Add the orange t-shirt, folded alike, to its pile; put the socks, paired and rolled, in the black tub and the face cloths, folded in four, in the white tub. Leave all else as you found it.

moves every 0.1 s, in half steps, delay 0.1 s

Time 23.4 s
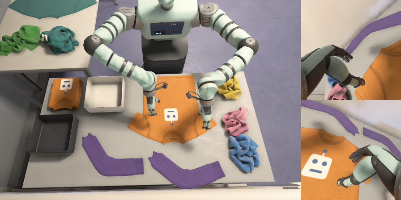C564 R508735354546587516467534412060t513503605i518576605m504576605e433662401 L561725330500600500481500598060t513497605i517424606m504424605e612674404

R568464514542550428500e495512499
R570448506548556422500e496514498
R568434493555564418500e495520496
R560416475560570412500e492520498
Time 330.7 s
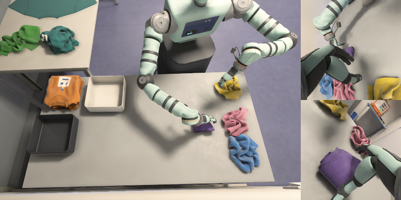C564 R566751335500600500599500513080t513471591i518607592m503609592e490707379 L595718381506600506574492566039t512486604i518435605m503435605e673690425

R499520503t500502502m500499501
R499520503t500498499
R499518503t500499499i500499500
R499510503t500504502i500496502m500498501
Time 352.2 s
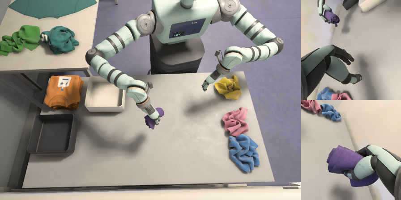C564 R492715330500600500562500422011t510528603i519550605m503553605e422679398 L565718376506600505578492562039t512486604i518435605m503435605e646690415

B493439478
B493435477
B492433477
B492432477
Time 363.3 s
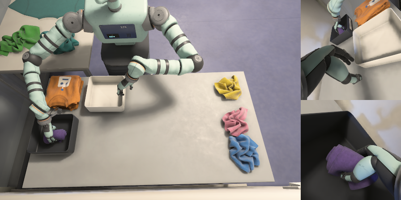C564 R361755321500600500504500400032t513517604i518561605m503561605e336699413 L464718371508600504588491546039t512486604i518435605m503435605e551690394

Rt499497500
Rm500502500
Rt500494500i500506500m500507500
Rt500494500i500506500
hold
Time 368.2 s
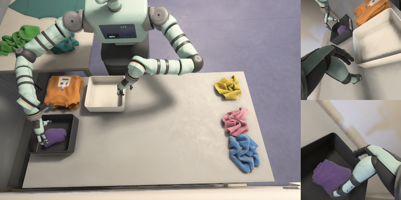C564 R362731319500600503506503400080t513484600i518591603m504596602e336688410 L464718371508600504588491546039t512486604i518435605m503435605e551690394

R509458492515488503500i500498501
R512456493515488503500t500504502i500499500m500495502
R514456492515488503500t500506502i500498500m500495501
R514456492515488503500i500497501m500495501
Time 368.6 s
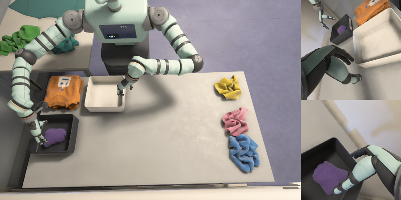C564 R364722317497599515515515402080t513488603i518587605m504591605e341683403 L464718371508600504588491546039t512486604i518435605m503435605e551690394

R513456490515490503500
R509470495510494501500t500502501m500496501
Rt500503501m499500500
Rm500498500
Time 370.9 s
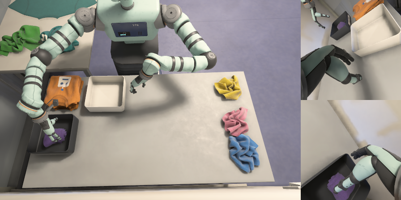C564 R385716319495597524521524405080t513490603i518589604m504589606e363680401 L483718375508600504588491546039t512486604i518435605m503435605e568690398

B490557502
B489562503
B488565503
B487567503
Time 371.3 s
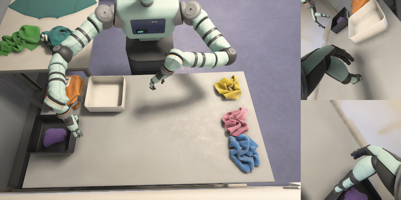C564 R416716324495597524522524405080t513490603i518589604m504589606e396680406 L514718381508600504588491547039t512486604i518435605m503435605e601690405

B487568503
B487568503
B487568503
B487566503
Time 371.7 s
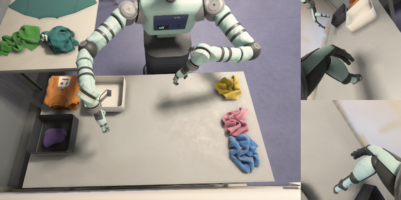C564 R448716330495597524523524406080t513490603i518589604m504589606e427680412 L545718388508600504587491548039t512486604i518435605m503435605e632690412

B488563503
B489561503
B490556503
B490551502
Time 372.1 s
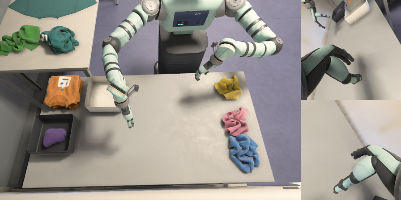C564 R477715335494597524523524406080t513490603i518589604m504589606e454680417 L573718394507600504587492549039t512486604i518435605m503435605e659690419

B491545502
B493539502
B495531501
R496500500 B496523501
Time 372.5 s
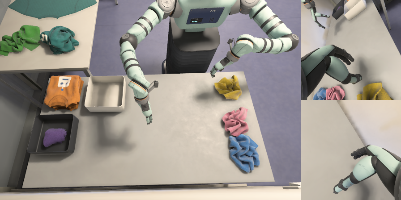C564 R495715339494597523524524406080t513490603i518589604m504589606e472680420 L591718398507600504587492549039t512486604i518435605m503435605e677690424

L496498500 B497516501
B498508500
hold
hold
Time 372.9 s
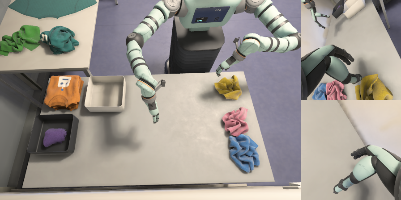C564 R500715340494597524524524406080t513490603i518589604m504589606e477680421 L596718399507600504587492549039t512486604i518435605m503435605e681690425

hold
hold
hold
hold
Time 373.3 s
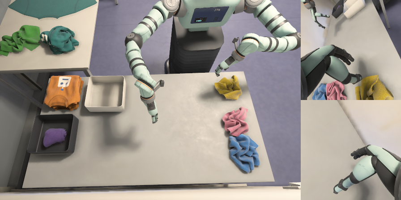C564 R499716339494597524524524406080t513490603i518589604m504589606e477680421 L595718399507600504587491549039t512486604i518435605m503435605e681690425

hold
hold
R524498518500492500500i500498501 L510498506502494499500
R547500533500486500500t500502501i500497501m500497500 L522498506503486498500
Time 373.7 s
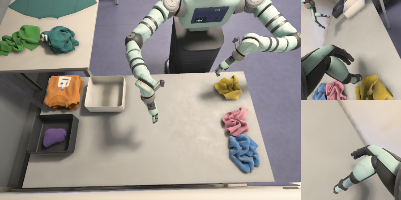C564 R501716341494597523526524407080t513490603i518589604m504589606e476680422 L595718399508600505586491551039t512486604i518435605m503435605e682690425

R554500538500484500500t500503501i500496501m500499500 L526498508503484498500
R554500538500482500500t500509502i500493502m500497500 L526498508503484498500
R554502538500482500500t500503501i500499500m500497500 L526500508502484496500
R554502538500482500500t500505501i500501500m500498500 L524500509502486496500
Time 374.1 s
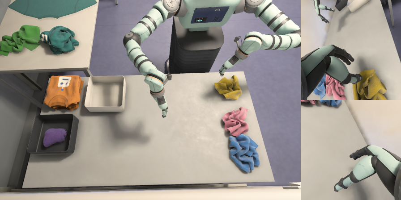C564 R512717349490597522538524411075t513496605i517581607m504587605e473681424 L601718400509599508579488561039t512486604i518435605m503435605e686687428

R553502536502482499500t500500499i500505499 L525498507503486498500
R553502536502482499500t500502500i500502499m500496500 L525498507503484498500
R554502538500484500500i500500499 L525500507503484498500
R554502538500484500500t500503500i500500499m500496500 L525500507505484497500
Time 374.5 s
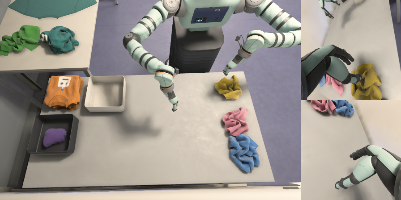C564 R524718356487597520550524417072t513497605i517581607m504583605e473682424 L606719402509599512571485569039t512486604i518435605m503435605e690685431

R553502536502482499500i500502499m500496500 L524498509505484497500
R553500536502482499500t500503500i500500499m500495500 L524498509502484496500
R554500538499484498500t500501500i500503499m500499500 L525498507502486496500
R553502536499484498500t500506501i500502500m500498500 L525498507503486498500
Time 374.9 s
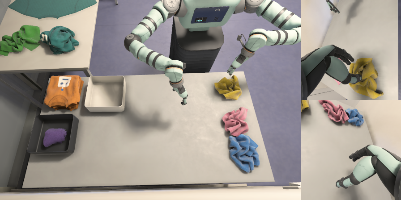C564 R536719364485597518560524424065t513500605i517578607m504579605e475684423 L612719403510598516562482576039t512486604i518435605m503435605e693682433

R551502537502482499500t500503500i500505498m500497500 L523500508503484498500
R551502537502482499500i500499498m500495500 L523500508504484495500
R553502536500482500500i500495498 L525498507504484495500
R553502536500484500500t500502499i500492499m500496500 L525498507503484498500
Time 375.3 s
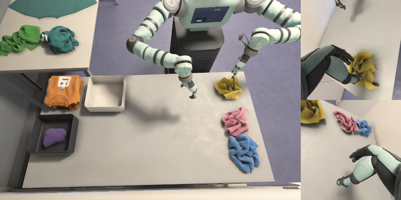C564 R546720371483597517569524432061t513503605i517579606m504575605e477685421 L616719404510598519553478582039t512486604i518435605m503435605e695680436

R554500538500484500500i500496500 L524498509503486498500
R552502539500482500500t500503500i500496500m500497500 L524500509503486498500
R551502537502482499500m500499500 L525500507502484496500
R553502536502482499500t500507500i500494500m500497499 L523498508502484496500
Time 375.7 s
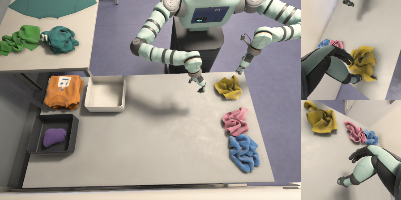C564 R559721380480597514578525443053t513506605i517572605m504572606e484686417 L622720406509597523541475588039t512486604i518435605m503435605e699677440

R553502536500484500500t500504500i501497500m500497500 L523498508503484498500
R551502537500484500500t500505500i500497500 L523498508503486498500
R551500537499482498500t500501500 L525498507505486497500
R551502537499482498500t500502500i500498500 L523498508505484497500
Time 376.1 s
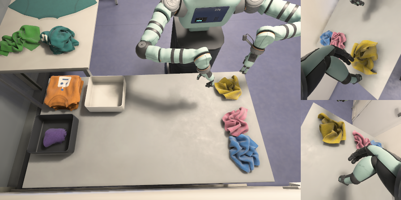C564 R571722387478597511585524453045t513511605i517568605m504569605e491687413 L628720407508596527530472591039t512486604i518435605m503435605e701674443

R551502537500482500500t500508499i500494499m500497499e542516485 L523498508502484496500
R548500535500484500500t500501500i500499500m500499500 L522500506502486496500
R528500521t500508499i500495499m500496499 L512498505
R509498508502498499500t500498500i500501500m500498500 L502496503500498500500
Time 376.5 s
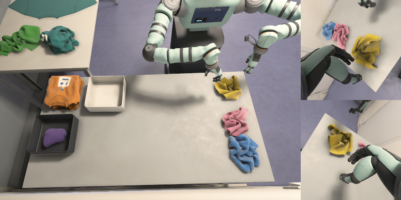C564 R581723393477597509589525462039t513515604i517565605m504567605e498689410 L632721408507595530521469593039t512486604i518435605m503435605e703672446

hold
Ri500502501
hold
L499498503
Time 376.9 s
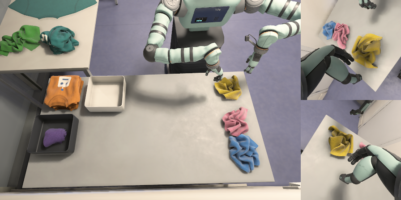C564 R581723394477597510590525463039t513513604i517566605m504566605e499689410 L632720408506595530521470593039t512486604i518435605m503435605e703672446

R497498502
R496498500
hold
hold
hold
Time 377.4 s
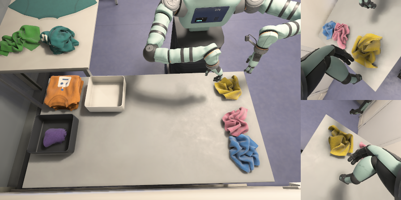C564 R580723393477597510590525463040t513513604i517565606m504566605e498689410 L632720408506595530521470593039t512486604i518435605m503435605e703672446

R501510509495498487500
R503524517490496474500t500501500i500499500
R502528520489496469500m500499500
R503528517489496469500m500501500
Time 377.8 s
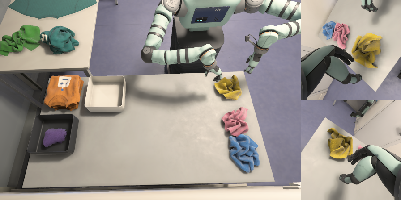C564 R581727395490599505592511464039t513513604i517565606m504565605e495695413 L632721408506595530521469593039t512486604i518435605m503435605e703672446

R506528515489498469500m500499500
R508528514489498469500m500501500
R507528512489496469500m500499500
R507528512488496470500t500501500m500499500
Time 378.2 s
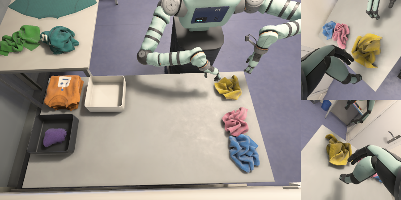C564 R584734398516599496593484466038t513514604i517565606m504565605e487714425 L632720408506595530521470593039t512486604i518435605m503435605e703672446

R507528512488498470500t500504500i500497499
R508528509489498469500t500501500i500499499m500499500
R508528507490496471500t500504500i500497500
R510526506489496469500t500499500i500501500m500501500
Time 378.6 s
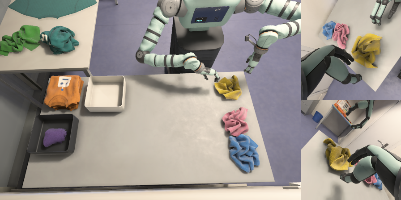C564 R587741399538592488587461471035t513516604i517563605m504564605e484727437 L632720408506595530521470593039t512486604i518435605m503435605e703672446

R510526506489498469500m500499500
R510526506489498472500i500501500e504536546
R513526502493498483500e509526527
R514524501
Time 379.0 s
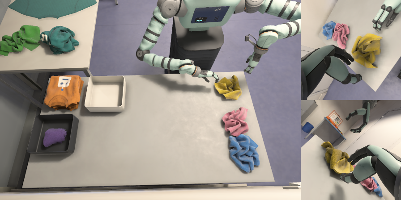C564 R590747400554582483578443476035t513515604i517563605m504563605e485735447 L632720408506595530521470593039t512486604i518435605m503435605e703672446

R518522499
R520522498
R519520496
R517518497
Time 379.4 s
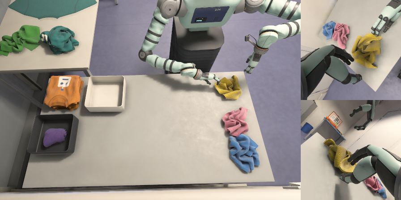C564 R594752399555582483578443476035t513515604i517563605m504563605e489737447 L632720408506595530521469593039t512486604i518435605m503435605e703672446

R508510498
R503502501
hold
hold
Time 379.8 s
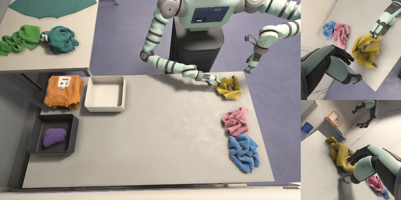C564 R595754398554582483578443476035t513515604i517563605m504563605e490738447 L632720408506595530521470593039t512486604i518435605m503435605e703672446

R500496500t500502500i500498500m500498500
R503496501t500503500i500499500m499500500
R503498501t500509499i500495500m500498500
R503498501t500504500m500496500
R504498502t500504500i500496500
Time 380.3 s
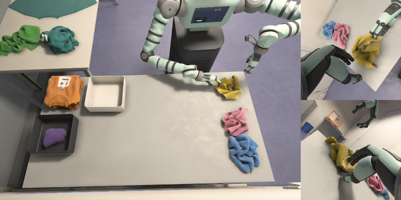C564 R596754398554582483578443476029t513520604i517561605m503562605e491738446 L632720408506595530521469593039t512486604i518435605m503435605e703672446

R505498501t500502500i500496500m500494500
Rt500503500i500496500
R503498501t500505500i500496500m500494500
R504498500i500496500
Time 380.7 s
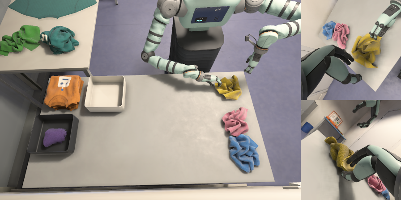C564 R597754398554582483579443476020t513523604i517556605m504556605e492738446 L632720408506595530521470593039t512486604i518435605m503435605e703672446

R505498501i500496500m500496500
R504498502t499503500i500496500m500496500
R503498501t499503500i500495500m500496500
Rt500503500i500495500m500496500
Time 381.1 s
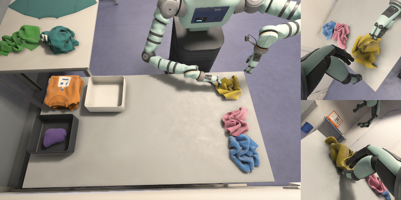C564 R598755398554582483578443476011t513527604i517551605m504551605e493739446 L632720408506595530521469593039t512486604i518435605m503435605e703672446

Rt500503500i500495500m500496500
Rt500504500i500495500m500496500
Ri500495500m500496500
Rt500504500i500495499m500495500
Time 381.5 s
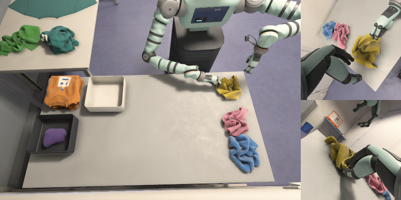C564 R598755398554582483578443476003t513530604i517546606m504546605e493739446 L632720408506595530521469593039t512486604i518435605m503435605e703672446

R497484502501504502500t500505500i500494499m500495500
R492468502503508505500i500494498m500495500
R489462501503508510500t500507500m500495500
R488460500503508510500t501508498i499494498m500498499
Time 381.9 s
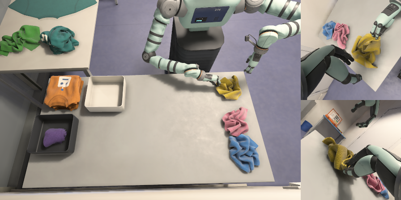C564 R597752398552583482579445473000t513530605i518544606m504542606e493739446 L632721408506595530521469593039t512486604i518435605m503435605e703672446

R488460500503510510500t502517494i499489496m500495497
R488460500503510510500t503524490i498484493m501493496
R488460500504510507500t503524490i498484493
R489460501504510507500
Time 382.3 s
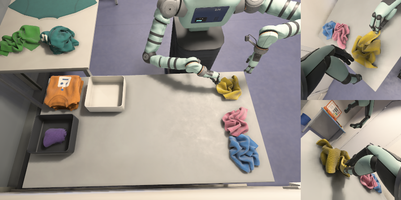C564 R594743397544588481581452465000t511534605i519542606m504537604e494738443 L632720408506595530521469593039t512486604i518435605m503435605e703672446

R489460501503508510500
R489460501503508510500
R489460501503508510500
R488462500505508509500e508484474
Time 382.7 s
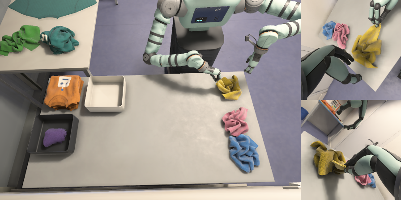C564 R592735397537591481581459458000t512534605i519542606m505538604e495734438 L632720408506595530521469593039t512486604i518435605m503435605e703672446

R491472501503506505500e507490484
hold
hold
hold
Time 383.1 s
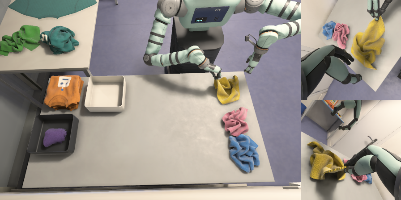C564 R591730397533593482581462455000t512534605i519542606m505538604e496733436 L632720408506595530521470593039t512486604i518435605m503435605e703672446

hold
hold
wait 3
R495474503500508500500 L498494501497504502500t500501500
R490452503501514502500 L496492500493510504500t500502500i500499500m500499500
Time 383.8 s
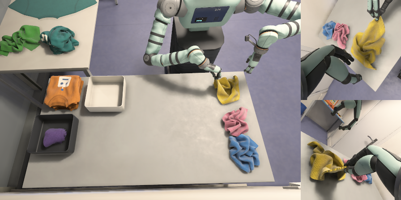C564 R590729397532593481580462453000t512534605i519542606m505538604e496732435 L632720408506596529522471593039t512486604i518435605m503435605e704672447

R489444501501514502500 L496492500491514505500
R488442500501514502500 L496492500490514506500
R487444501501516502500 L496492500490512506500i500499500e507516512
R484444500501516502500 L495492499490512506500t501501500i500499500m500499500e506514510
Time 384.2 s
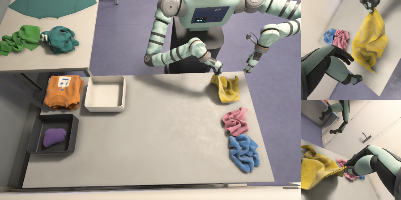C564 R588717397529593478574464444000t512534605i519542606m505538604e497726428 L631719407505598521533478592041t512488604i518434605m503434605e705674450

R484444500500516500500 L496492500490514506500e508508514
R484444500500516500500 L496492500492514507500i500499500m500498500
R484444500501514502500 L496492500492514507500t500501500i500499500
R481444499501514502500 L496492500490514506500
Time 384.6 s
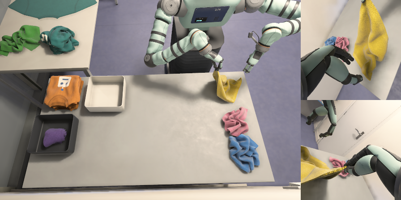C564 R584705396525594476567465435000t512534605i519542606m505538604e498716421 L630718407502599515543486589043t513488604i518433605m503432605e707675453

R481444499501516502500 L496492500490512506500t500501500i500499500
R482446501501516502500e501450474 L496492500491512505500t500501500i500499500
R479446500500514500500 L495492499491514505500t500501500i500499500
R479444500499516498500 L496492500490514506500t500502500i500499500m501499500
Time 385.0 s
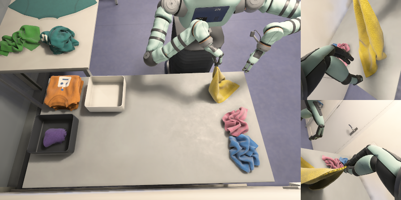C564 R581695396522594474561466428000t512534605i519542606m505538604e498707416 L630717406499600508551493586044t513489604i518432605m503432605e708675455

R478446499498516501500 L496492500491512508500i500499500
R476446498498516501500 L496492500492512507500i500499500
R474446499499516498500 L494492501491512505500i500499500m500499500
R474446499499516498500e487444494 L494492501490514506500t500501500i500499500
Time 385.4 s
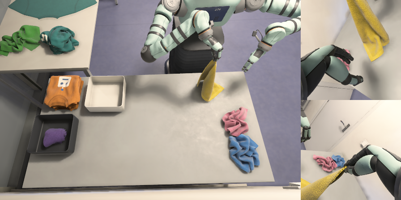C564 R575682394519594470550465421000t512534605i519542606m505538604e494690412 L629716405494600501560503580047t513491604i518431605m504431605e710676459

R474446499498516501500e488444495 L496492500490514506500i500499500
R473446497498516501500 L497494499491512505500t500501500i500499500m500499500
R470446496499516498500 L496492500492512507500i500499500
R470446496499516498500 L496494500491514508500t500501500i500499500m500498500
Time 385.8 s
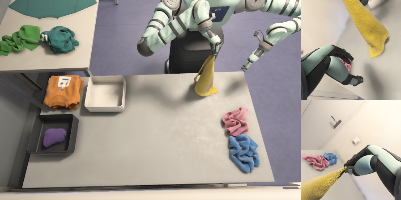C564 R569671393515593467540464416000t512534605i519542606m505538604e490676413 L628715405489599495568511573049t513491604i518430605m504430605e711676462

R468446497498516501500 L495492499490514506500i500499500m500499500
R467446496498516501500e485452511 L496492500491514505500t500501500i500499500m500499500
R467446496499516498500 L496494500491512505500t500501500
R467448496499516498500 L497492499490512506500t500501500i500499500m500499500
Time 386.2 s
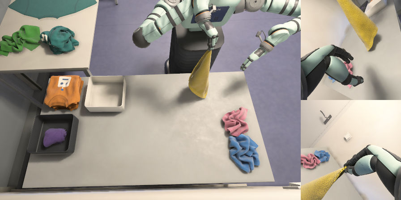C564 R562660392512593465529463412000t512534605i519542606m505538604e486664416 L627714404484598489574519564050t513492604i518429605m504429605e712677464

R465448495498516501500 L496492500491514508500t500501500
R467450496498514501500 L496492500492512507500
R478468499499510498500 L498496501495508503500
L498496501
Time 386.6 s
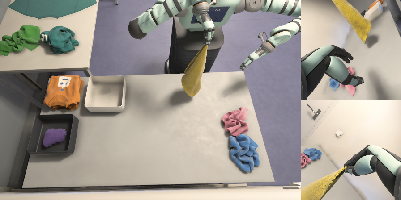C564 R556650390508593464520463410000t512535605i519542605m505538604e483655420 L626713404479597485579526556052t512493604i518429605m504428605e713678466

hold
hold
L499498503
hold
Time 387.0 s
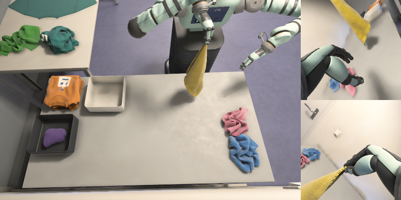C564 R556651390508593463520463409000t512535605i519542605m505538604e483655420 L626713403479597485579526556052t512493604i518429605m504428605e713678466

hold
B500499500
B501491499
B503477497
